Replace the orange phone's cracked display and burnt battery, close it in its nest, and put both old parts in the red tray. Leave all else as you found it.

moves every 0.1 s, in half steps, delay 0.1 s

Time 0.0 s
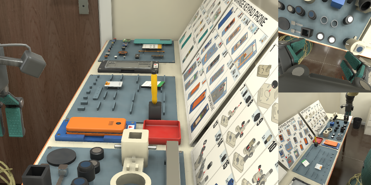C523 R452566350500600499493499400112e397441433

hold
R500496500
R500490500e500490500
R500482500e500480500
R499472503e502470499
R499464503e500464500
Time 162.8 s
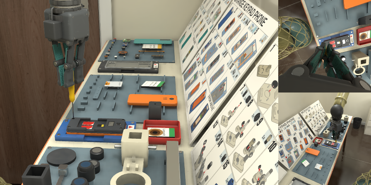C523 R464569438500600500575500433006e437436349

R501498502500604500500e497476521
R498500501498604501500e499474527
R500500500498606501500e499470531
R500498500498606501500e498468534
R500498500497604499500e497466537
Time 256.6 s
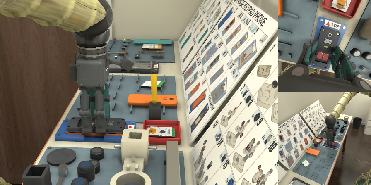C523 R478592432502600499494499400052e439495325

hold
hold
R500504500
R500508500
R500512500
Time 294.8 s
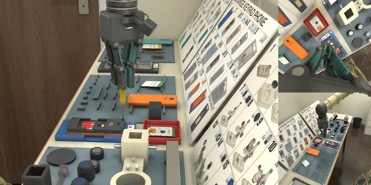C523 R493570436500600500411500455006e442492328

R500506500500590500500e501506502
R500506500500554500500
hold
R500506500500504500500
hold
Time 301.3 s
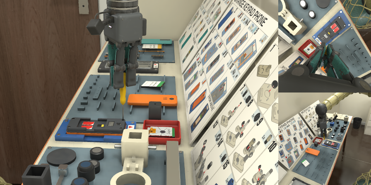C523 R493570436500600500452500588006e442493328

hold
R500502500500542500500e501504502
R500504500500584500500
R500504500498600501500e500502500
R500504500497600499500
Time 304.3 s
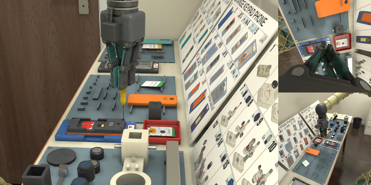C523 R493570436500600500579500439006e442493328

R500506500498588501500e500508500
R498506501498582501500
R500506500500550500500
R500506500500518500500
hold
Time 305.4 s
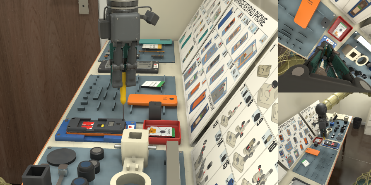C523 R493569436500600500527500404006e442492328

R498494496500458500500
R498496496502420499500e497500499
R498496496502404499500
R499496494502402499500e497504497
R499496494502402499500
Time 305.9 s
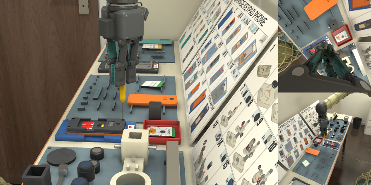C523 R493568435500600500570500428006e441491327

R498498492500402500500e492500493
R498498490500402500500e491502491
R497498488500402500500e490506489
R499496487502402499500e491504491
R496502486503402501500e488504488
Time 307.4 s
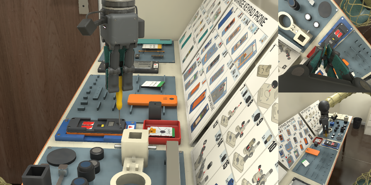C523 R491568425500600500455500590006e434494321

R499502498500452500500
R500500500500486500500
hold
R499500503500500500500
hold
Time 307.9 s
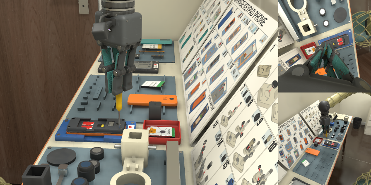C523 R491568425500600500424500565006e434494320

R500500500
hold
hold
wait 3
R502498504
R503498507
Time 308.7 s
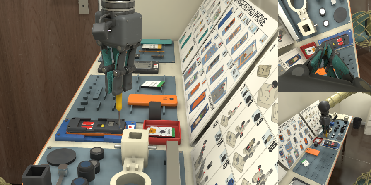C523 R491568425500600500424500565006e434494320

R503500507
R503502505
R502502504
R501504502
R500506500
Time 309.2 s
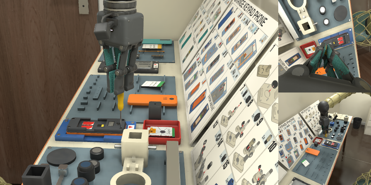C523 R492568426500600500424500565006e435494321

R500508500
hold
hold
hold
hold
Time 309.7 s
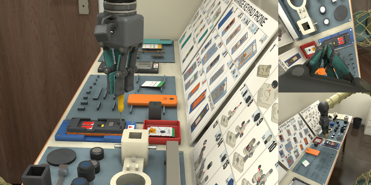C523 R492569426500600500424500565006e435494321

hold
R498504501500542500500e500506500
R498504501497584499500
R499504503498598501500e499504498
R501504502498600501500
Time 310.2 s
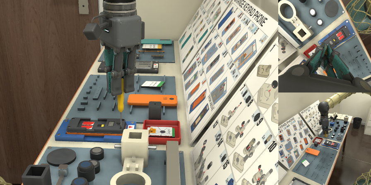C523 R492569426500600500455500589006e435494321

R500504500500602500500e497504497
R500504500500602500500e497506497
R498504501498602501500
R499504503498600501500e503504503
R499504503498600501500
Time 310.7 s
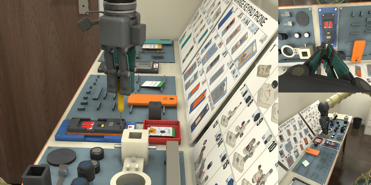C523 R492569426500600500548500588006e435494321

R500504500498602501500e499502498
R500504500498600501500
R500504500498600501500e500504500
R498504501498602501500
R498504501497600499500e499504498
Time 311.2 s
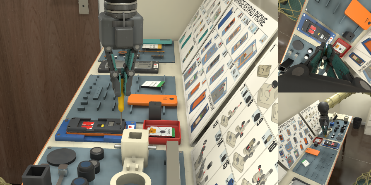C523 R492569426500600500599500512006e435494321

R498504501498600501500
R500504500500600500500e501506502
R500504500498602501500
R500504500498602501500e499506498
R498504501500602500500
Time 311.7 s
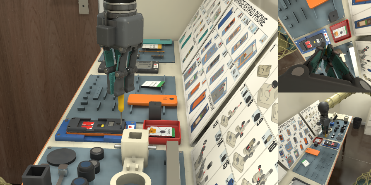C523 R492569426500600500567500426006e435494321

R498504501500600500500e497502497
R499504503498600501500e503504501
R499504503498600501500
R501504502500600500500e501502502
R500504500500600500500
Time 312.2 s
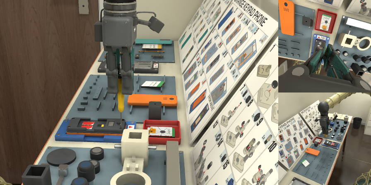C523 R492569426500600500478500402006e435494321

R500504500500602500500e497502497
R498504501500602500500e497506497
R498504501497600499500
R499504503498600501500e503502501
R501504502498600501500
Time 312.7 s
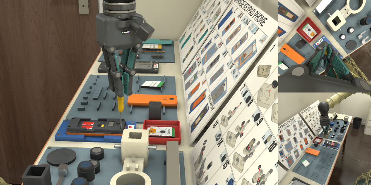C523 R492569426500600500407500462006e435494321

R500504500500590500500e497504497
R500504500500554500500
R498504501500518500500
hold
hold
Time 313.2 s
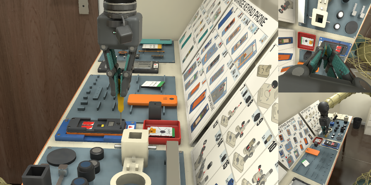C523 R492569426500600500401500514006e435494321

hold
hold
hold
hold
R500498500
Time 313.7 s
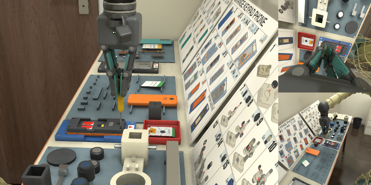C523 R492569426500600500401500514006e435494321

R500494500500492500500
R500492500502456499500
R498496501502420499500e497502497
R499498503500404500500
R501500502500400500500e503502503
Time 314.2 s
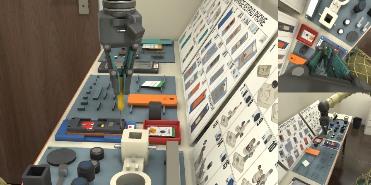C523 R492569426500600500404500473006e434493321

R501498502503400501500e499502498
R498500501503400501500e500504500
R500500500502400499500
R500500500502400499500e500502500
R501500502500400500500
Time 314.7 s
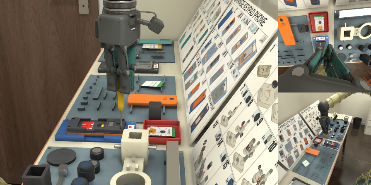C523 R492568426500600500466500406006e435493321

R500500500500400500500e499502498
R501498502502400499500
R498500501502400499500e500508500
R499498503502400499500
R498502501502402499500e501504502
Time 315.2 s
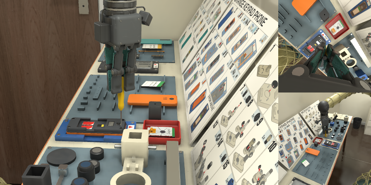C523 R492568426500600500558500418006e435494321

R501498502502400499500
R500498500502400499500e501504502
R500498500500400500500
R500500500500400500500e500500500
R501498502502400499500
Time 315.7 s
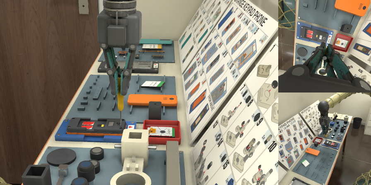C523 R492568426500600500600500500006e435494321

R499500503502400499500e499506498
R498498501502400499500
R498502501501400502500e503504501
R501500502500400500500
R501500502502400499500e501502502
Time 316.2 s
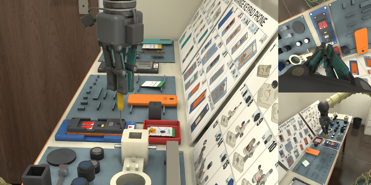C523 R492568426500600500558500582006e435495321

R498500501502400499500
R499498498502400499500e497502497
R500496500503400501500e500506500
R499500503501400502500
R501500502502400499500e500500500
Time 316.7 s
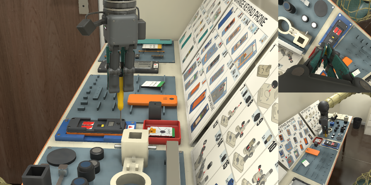C523 R492568426500600500467500594006e435495321

R500500500502410499500
R499500498500448500500
R500502500500482500500
R499506503
R499508503e499510498
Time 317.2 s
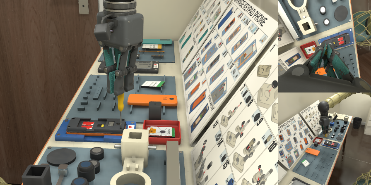C523 R492569426500600500423500564006e435495321

hold
R500504500
hold
hold
R500504500500544500500e500504500
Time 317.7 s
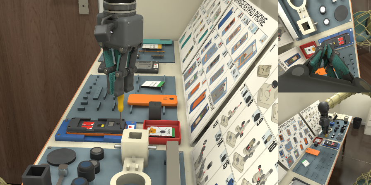C523 R492569426500600500424500564006e435496321

R501504502498586501500
R501504502498600501500e503502503
R500504500497600499500
R500504500497600499500e500504500
R500504500498602501500
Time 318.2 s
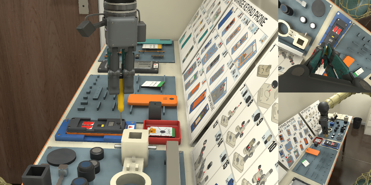C523 R492569426500600500492500600006e435495321

R500504500498602501500e500504500
R498504501498602501500
R498504501497602499500e500504500
R498504501498602501500
R500504500498602501500e499502498
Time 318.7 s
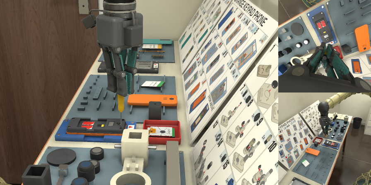C523 R492569426500600500577500564006e435495321

R500504500498602501500e499504498
R500504500498602501500e499504498
R500504500498602501500e499502498
R499504503498602501500e499502498
R499504503498602501500
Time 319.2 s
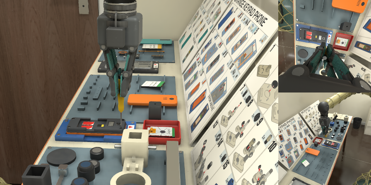C523 R492569426500600500596500474006e435495321

R498504501498600501500e499502498
R500504500500602500500
R500504500500602500500e500508500
R500504500498602501500
R501504502498600501500e499500498
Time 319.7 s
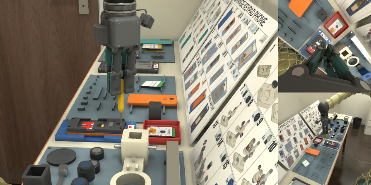C523 R492569426500600500534500406006e435495321

R498504501498602501500e501506502
R498504501499602498500
R500504500500602500500e497502497
R501504502498600501500
R499504503498600501500e502504499
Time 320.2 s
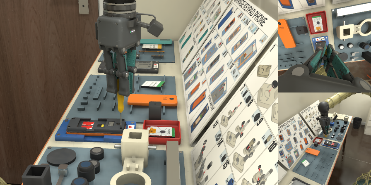C523 R492569426500600500443500418006e435495321

R498504501499602498500
R498504501500602500500e497504499
R500504500498600501500e500508500
R500504500498590501500
R500504500500554500500
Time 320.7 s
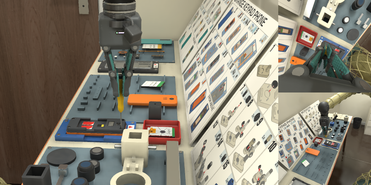C523 R492569426500600500400500498006e435496321

R498504501500518500500
hold
hold
R501498502
R499494503500492500500e499506498
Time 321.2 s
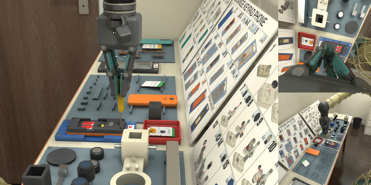C523 R492569426500600500401500514006e435495321

R500494500500456500500e500504500
R500496500500420500500
R500498500502404499500e501502502
R499498503502400499500
R500500500502400499500e501504502
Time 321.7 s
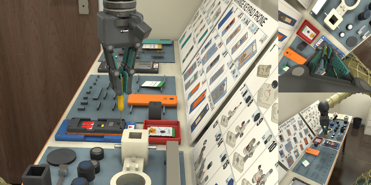C523 R492568426500600500410500456006e435495321

R500500500500400500500
R500500500500400500500e500500500
R501498502502400499500e501506502
R499498503503400501500
R500498500500400500500e500498500
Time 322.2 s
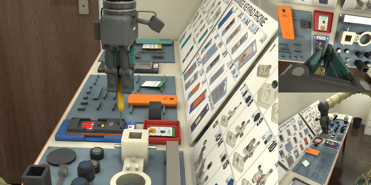C523 R492568426500600500485500401006e434496321

R500500500500400500500
R501500502502400499500e499506498
R501498502502400499500
R498500501502400499500e501500502
R498500501502400499500e501506502
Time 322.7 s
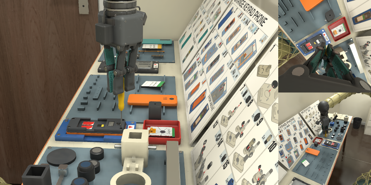C523 R492568426500600500572500431006e435495321

R501500502500400500500
R500500500500400500500e500498500
R499500503502400499500
R498498501503400501500e500506500
R500496500503400501500
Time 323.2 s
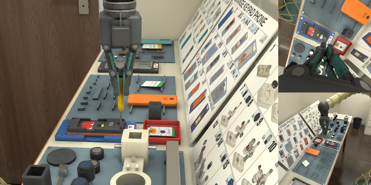C523 R492569426500600500598500519006e435495321

R500502500502402499500e501504502
R499502503502400499500
R498500501502400499500e501504502
R500498500502400499500
R500500500502400499500e501504502
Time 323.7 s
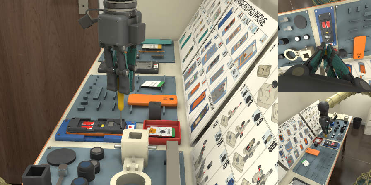C523 R492569426500600500541500591006e435496321

R501498502502400499500
R498500501500400500500e499500498
R498498501500400500500
R498500501502400499500e501506502
R501498502502410499500
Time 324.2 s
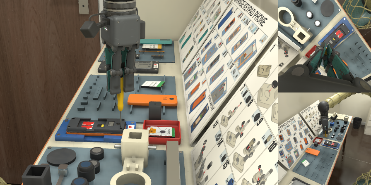C523 R492568426500600500449500586006e435495321

R500502500500448500500
R500504500500482500500
R498506501
R498508501
hold
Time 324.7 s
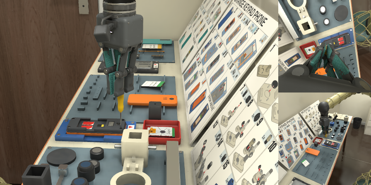C523 R492569426500600500424500565006e435496321

R501504502
hold
hold
hold
hold
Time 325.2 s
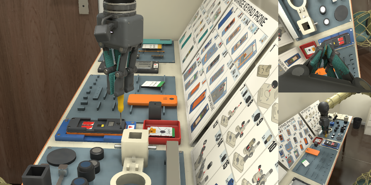C523 R492569426500600500424500565006e435496321

hold
hold
hold
hold
hold
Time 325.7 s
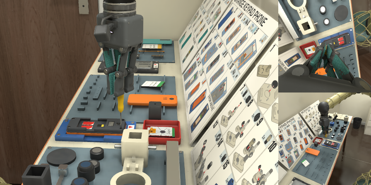C523 R492569426500600500424500565006e435496321

hold
R500504500500542500500e500510500
R500506500500586500500
R500506500500600500500e498504501
R501506502498602501500e499506498
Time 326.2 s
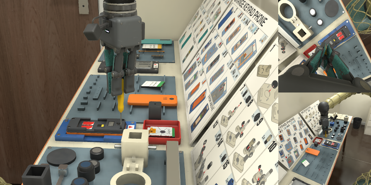C523 R492569426500600500455500590006e435496321

R499506503498602501500
R499506503498602501500e503502501
R498506501498602501500
R500506500500602500500e497506497
R500506500500602500500
